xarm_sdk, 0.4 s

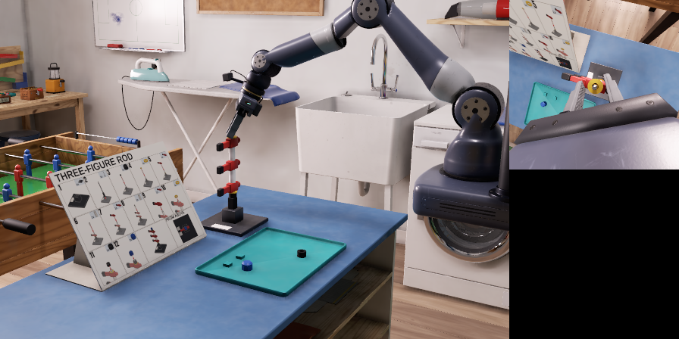R 723 120 1026, 38 25 -89, 56 -83 0, 38. Base. Camera -308 1640 1407, 51 -82 -26, -85 -53 0
arm.set_servo_cartesian([723.5, 120.0, 1026.1, 179.7, -27.4, 33.9])
arm.set_gripper_position(295)
base.move(0.0, 0.0, 0.0)

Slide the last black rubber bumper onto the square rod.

arm.set_servo_cartesian([717.2, 116.2, 1030.2, 179.8, -27.4, 33.9])
arm.set_gripper_position(323)
base.move(-0.1, 0.0, 0.0)
